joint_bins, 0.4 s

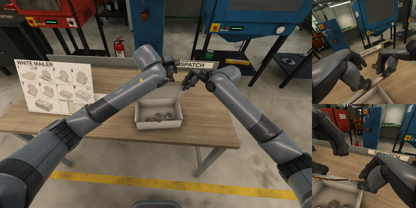R joints 25 42 -25 102 50 -52 48, 652 -144 993, 5 59 -81, 100 -2 5, 11, tips 16 24 125, 24 48 124, 6 54 124, -13 52 122. L joints 47 23 -44 100 27 -68 62, 629 -77 1067, 7 -39 -92, -98 15 -14, 40, tips 18 -21 123, 26 -77 125, 6 -78 125, -15 -78 121. Torso joints 714. Base. Head 0 50. Camera 126 0 1465, 64 0 -77, 0 -100 0

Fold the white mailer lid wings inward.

126 128 128 131 123 129 130 0 130 141 121 128 122 124 128 124 126 128 126 126 117 125 121 117 117 146 127 109 128 124 128 128 130 128 128 131 128 128 131 128 128 128 128 128 128 128
